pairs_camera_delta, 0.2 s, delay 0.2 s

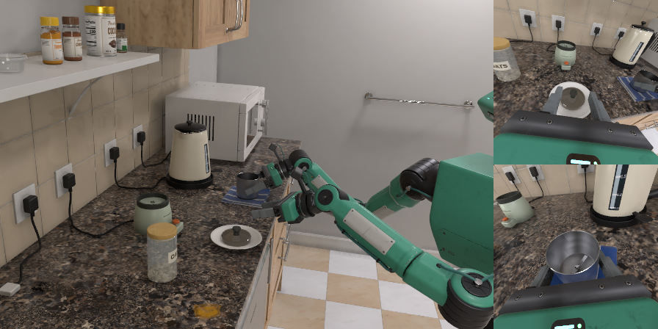R 2 80 1653, -90 43 4, -12 -33 94, 79. L 39 125 1273, -84 16 52, 47 -27 84, 52. Camera 649, 5 -95 -32

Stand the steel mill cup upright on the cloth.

R: position x=+0 y=+9 z=+2 grip=-10 | L: position x=+20 y=-28 z=-20 rotation rx=+0.1 ry=+0.1 rz=+0.0
